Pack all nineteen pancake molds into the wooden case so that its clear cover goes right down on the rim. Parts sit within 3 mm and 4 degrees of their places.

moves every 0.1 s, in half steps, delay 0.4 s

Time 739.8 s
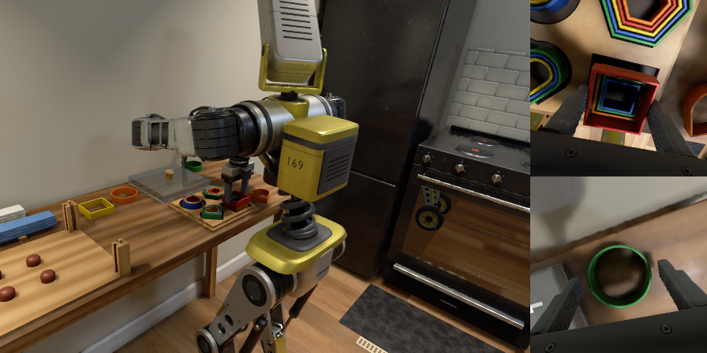C524 R439648595481596520572500569088e517578566 L489645513500600500564500577066e429581474

R500500500502500500482 L500500500498500500510
L500500500498500500509
hold
hold
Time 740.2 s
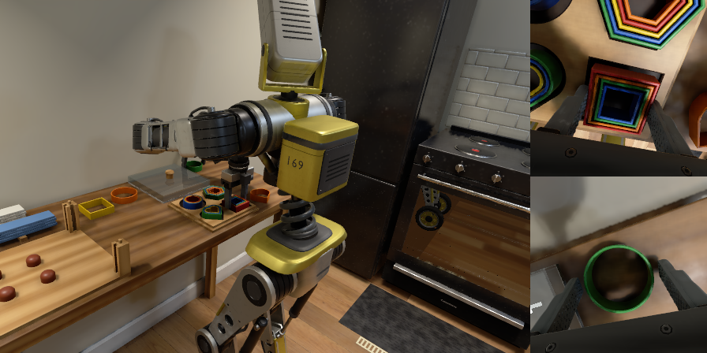C524 R439650595481596520572500569088e516579565 L489648513500600500564500577066e429583474

hold
hold
R500498500 L500480500
R500496500 L496460500
R500492500 L476456500500498500500
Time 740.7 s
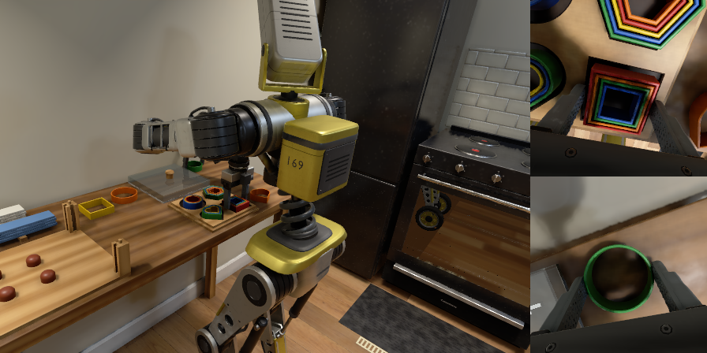C524 R439650595481596521572499569075e516579565 L489648513500600499564501577075e430583474

R500490500 L450462500500496500500
R500480500 L422472501500492500500
R500468496 L402482503500488500500
R502460482500502500500 L394490501500486500500e452480440
